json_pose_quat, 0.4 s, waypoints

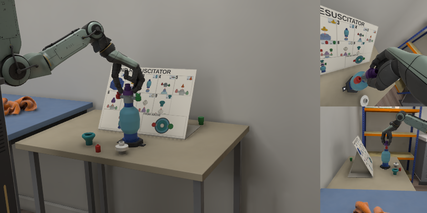R 485 -199 992, 0 0 -100, 61 -79 0, 34, tips 19 29 148, 31 83 150, 7 83 149, -14 52 68. Base. Camera -890 -992 1328, 87 42 -25, 42 -91 -4
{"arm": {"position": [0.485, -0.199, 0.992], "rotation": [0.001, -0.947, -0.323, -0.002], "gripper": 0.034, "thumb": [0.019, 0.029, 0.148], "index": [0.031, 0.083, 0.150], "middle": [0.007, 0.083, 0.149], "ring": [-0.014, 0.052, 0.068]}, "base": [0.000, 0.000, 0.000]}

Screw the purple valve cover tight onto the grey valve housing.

{"arm": {"position": [0.487, -0.199, 0.991], "rotation": [0.002, -0.999, -0.046, -0.001], "gripper": 0.020, "thumb": [0.023, 0.053, 0.141], "index": [0.029, 0.069, 0.147], "middle": [0.007, 0.072, 0.146]}}
